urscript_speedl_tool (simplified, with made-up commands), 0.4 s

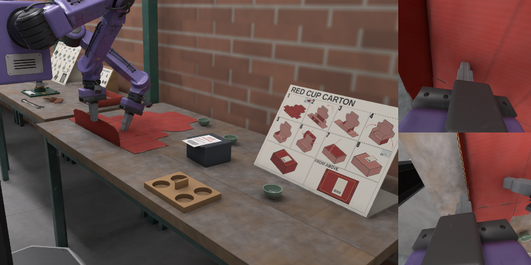R -413 427 1489, 0 100 0, 76 0 65, 0. L -311 494 1572, -32 91 -27, 69 42 59, 0. Base. Camera 509, 1 31 95, 100 -2 0

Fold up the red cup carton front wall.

right: speedl(in_tool([-0.001, 0.104, 0.061, -0.43, -0.01, 0.00]), a=5)
right: rq_move(254)
left: speedl(in_tool([0.000, 0.000, 0.000, 0.00, 0.00, 0.00]), a=5)
left: rq_move(255)
set_base([0.000, 0.000, 0.000])
